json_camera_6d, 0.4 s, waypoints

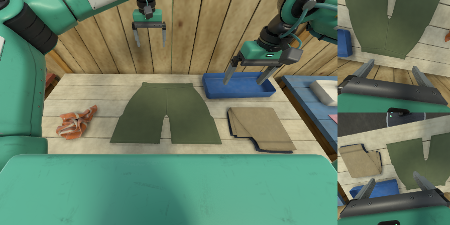R 260 -112 394, 0 53 85, -100 0 0, 110. L -83 -329 538, 0 53 85, -100 0 0, 110. Base. Head 0 58. Camera 1436, 0 -53 -85
{"right": {"position": [0.260, -0.112, 0.394], "rotation": [-0.001, 0.848, -0.530, -1.000, -0.001, 0.000], "gripper": 0.110}, "left": {"position": [-0.083, -0.329, 0.538], "rotation": [0.001, 0.848, -0.530, -1.000, 0.000, -0.002], "gripper": 0.110}, "base": [0.000, 0.000, 0.000], "head": [0.000, 1.011]}

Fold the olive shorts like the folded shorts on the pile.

{"right": {"position": [0.259, -0.130, 0.412], "rotation": [-0.001, 0.849, -0.528, -1.000, -0.001, 0.000], "gripper": 0.105}, "left": {"position": [-0.082, -0.304, 0.532], "rotation": [0.001, 0.848, -0.529, -1.000, 0.000, -0.001], "gripper": 0.106}, "base": [0.000, 0.000, 0.000], "head": [-0.010, 0.994]}
